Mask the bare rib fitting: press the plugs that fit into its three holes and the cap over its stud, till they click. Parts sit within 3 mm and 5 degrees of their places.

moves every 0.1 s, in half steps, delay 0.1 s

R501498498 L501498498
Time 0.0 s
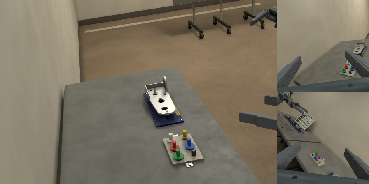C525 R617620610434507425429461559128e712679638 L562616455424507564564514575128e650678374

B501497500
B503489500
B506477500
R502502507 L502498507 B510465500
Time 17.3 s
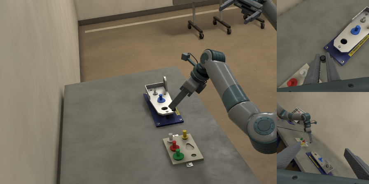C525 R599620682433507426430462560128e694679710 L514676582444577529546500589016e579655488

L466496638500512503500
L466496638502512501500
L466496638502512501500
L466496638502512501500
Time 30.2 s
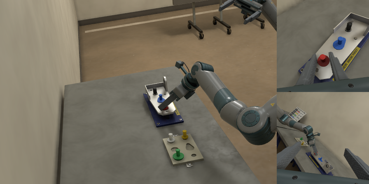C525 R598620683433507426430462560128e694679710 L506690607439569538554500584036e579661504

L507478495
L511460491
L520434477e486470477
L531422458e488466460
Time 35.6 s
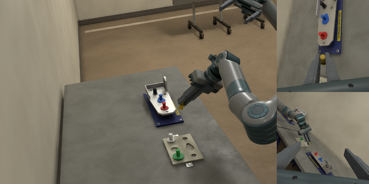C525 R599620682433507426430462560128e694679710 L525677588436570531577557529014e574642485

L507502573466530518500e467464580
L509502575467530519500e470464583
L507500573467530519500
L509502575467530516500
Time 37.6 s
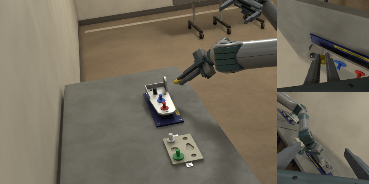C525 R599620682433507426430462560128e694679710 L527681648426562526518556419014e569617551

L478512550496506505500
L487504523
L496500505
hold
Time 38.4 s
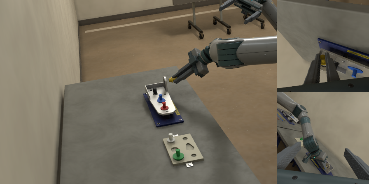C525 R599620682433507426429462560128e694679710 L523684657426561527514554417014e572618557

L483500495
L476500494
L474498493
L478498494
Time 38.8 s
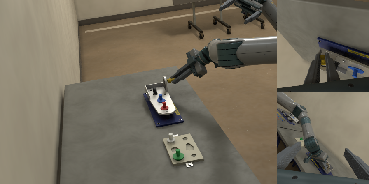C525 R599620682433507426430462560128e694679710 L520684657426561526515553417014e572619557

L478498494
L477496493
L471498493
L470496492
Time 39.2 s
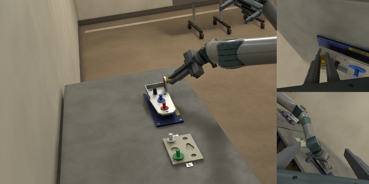C525 R599620682433507426430461560128e694679710 L518684656426562527515553417014e572619556

L468496491
L468496491
L470496489
hold
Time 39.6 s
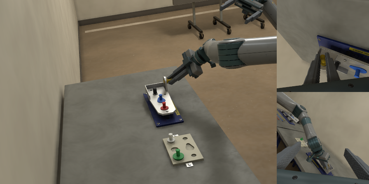C525 R599620682433507426430461560128e694679710 L516684656427563527515553417015e572619556

hold
hold
L488496492
L500496494499496504522
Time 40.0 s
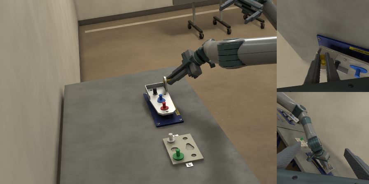C525 R599620682433507426430461560128e694679710 L516684656427563528515553417014e572619556

L501496496
hold
hold
L510494498
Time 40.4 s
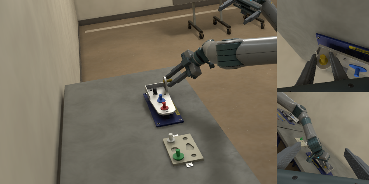C525 R598620682434507426429462560128e694679710 L516685656426562526515553417036e572618556

L520488496
L531480492
L550466488
L566450486
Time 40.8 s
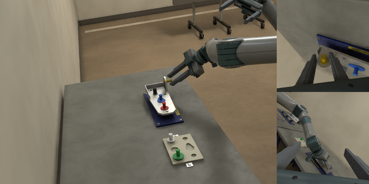C525 R599620682433507426429462560128e694679710 L520682655426562526515553417036e571617555

L573430487
L569414489
L560406489
L549410490
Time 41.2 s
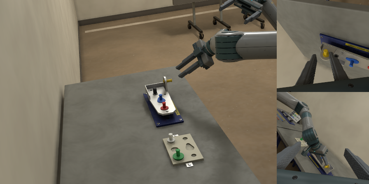C525 R599620682433507426430462560128e694679710 L531669653426561526515554417036e570608553

L538426493
L527444494
L517466496
hold
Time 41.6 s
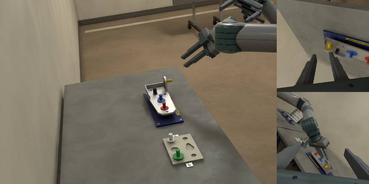C525 R599620682433507426430462560128e694679710 L536659653426562526515553417036e570601553

hold
hold
hold
hold
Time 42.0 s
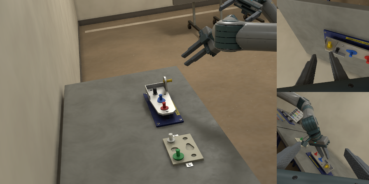C525 R599620682433507426430462560128e694679710 L537659653426562526515553417036e570601553

hold
hold
hold
hold
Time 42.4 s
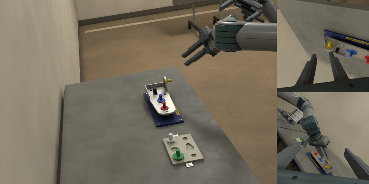C525 R599620682433507426430462560128e694679710 L537659653426562526515553417036e570601553

hold
hold
hold
hold
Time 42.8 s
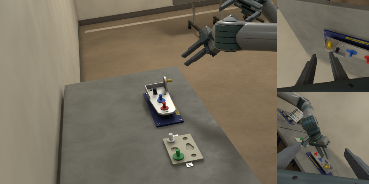C525 R599620682433507426430462560128e694679710 L537659653426562526515553417036e570601553

done
